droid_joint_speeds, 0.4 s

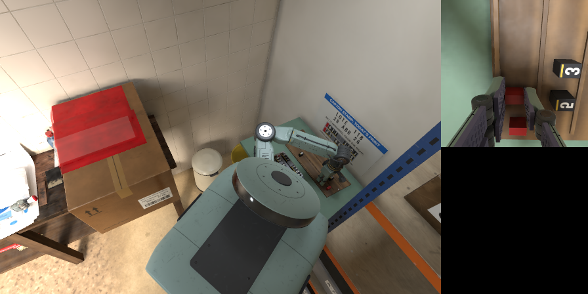R joints -44 107 85 118 -107 -86 -140, 628 -126 33, 0 0 -100, 91 -42 0, 21. Torso joints 598. Base. Camera -184 -56 1209, 45 35 -82, 62 -79 0

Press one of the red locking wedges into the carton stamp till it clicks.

[-0.06, 0.09, -0.18, -0.05, -0.16, -0.13, 0.06, 0.90, 0.000, 0.000, 0.000, 0.000]
